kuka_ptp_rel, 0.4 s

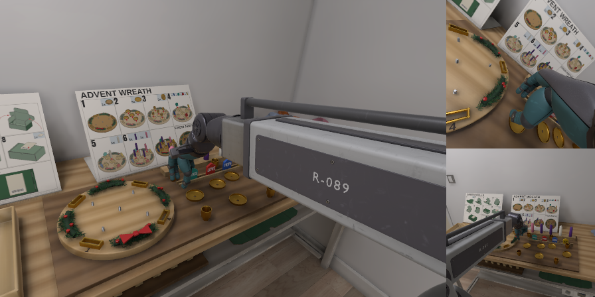R joints 1 79 61 6 -42 -9, 690 18 86, 0 0 -100, 100 9 1, 37, tips 15 22 122, 24 74 123, 6 74 123, -9 31 79, -18 32 70. Torso joints 693. Base. Camera 126 280 493, 73 -53 -43, -54 -84 10

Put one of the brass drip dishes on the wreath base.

PTP_REL {A1 4.57, A2 -2.24, A3 2.4, A4 5.74, A5 1.45, A6 -9.36}
GRIP(56.4)
SET_thumb({thumb_x 0.0, thumb_y -10.2, thumb_z -0.3})
SET_index({index_x 0.0, index_y 10.6, index_z 0.0})
SET_middle({middle_x 0.0, middle_y 10.5, middle_z -0.1})
